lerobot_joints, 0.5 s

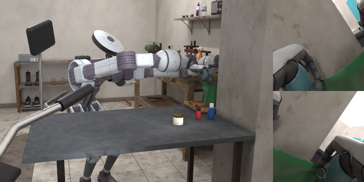R joints 149 -7 -97 75 -140 102 -82, 896 245 975, 51 -22 -83, 77 -33 55, 0, tips 25 54 132, 27 73 135, 9 55 79. L joints 126 63 -67 83 93 -37 -8, 976 421 975, 51 -22 -83, -77 33 -55, 0, tips 24 -45 133, 29 -64 135, 9 -56 79. Torso joints 175. Base. Camera 1997 -1156 1297, -77 60 -20, 62 79 0
{"right_j1.pos": 149.0, "right_j2.pos": -7.2, "right_j3.pos": -96.6, "right_j4.pos": 74.6, "right_j5.pos": -140.5, "right_j6.pos": 101.5, "right_j7.pos": -82.2, "right_grip.pos": 0, "right_thumb_x.pos": 24.5, "right_thumb_y.pos": 53.6, "right_thumb_z.pos": 132.1, "right_index_x.pos": 27.0, "right_index_y.pos": 73.3, "right_index_z.pos": 134.5, "right_middle_x.pos": 8.5, "right_middle_y.pos": 55.4, "right_middle_z.pos": 78.9, "left_j1.pos": 126.1, "left_j2.pos": 63.4, "left_j3.pos": -67.0, "left_j4.pos": 82.8, "left_j5.pos": 93.2, "left_j6.pos": -37.3, "left_j7.pos": -8.2, "left_grip.pos": 0, "left_thumb_x.pos": 23.8, "left_thumb_y.pos": -45.4, "left_thumb_z.pos": 133.2, "left_index_x.pos": 29.2, "left_index_y.pos": -63.7, "left_index_z.pos": 135.0, "left_middle_x.pos": 8.9, "left_middle_y.pos": -55.8, "left_middle_z.pos": 78.9, "t1.pos": 175.0, "forward.pos": 0.0, "left.pos": 0.0, "turn_left.pos": 0.0}

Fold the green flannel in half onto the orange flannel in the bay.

{"right_j1.pos": 146.6, "right_j2.pos": -8.0, "right_j3.pos": -95.0, "right_j4.pos": 77.5, "right_j5.pos": -137.2, "right_j6.pos": 104.7, "right_j7.pos": -79.2, "right_grip.pos": 0, "right_thumb_x.pos": 25.4, "right_thumb_y.pos": 58.4, "right_thumb_z.pos": 129.9, "right_index_x.pos": 27.3, "right_index_y.pos": 68.2, "right_index_z.pos": 132.1, "right_middle_x.pos": 8.5, "right_middle_y.pos": 55.2, "right_middle_z.pos": 79.2, "left_j1.pos": 124.0, "left_j2.pos": 67.5, "left_j3.pos": -67.4, "left_j4.pos": 87.2, "left_j5.pos": 93.2, "left_j6.pos": -40.7, "left_j7.pos": -7.4, "left_grip.pos": 0, "left_thumb_x.pos": 25.0, "left_thumb_y.pos": -52.5, "left_thumb_z.pos": 130.1, "left_index_x.pos": 29.8, "left_index_y.pos": -57.0, "left_index_z.pos": 131.3, "left_middle_x.pos": 8.9, "left_middle_y.pos": -55.9, "left_middle_z.pos": 78.9, "t1.pos": 175.1, "forward.pos": -0.1, "left.pos": 0.0, "turn_left.pos": 0.0}
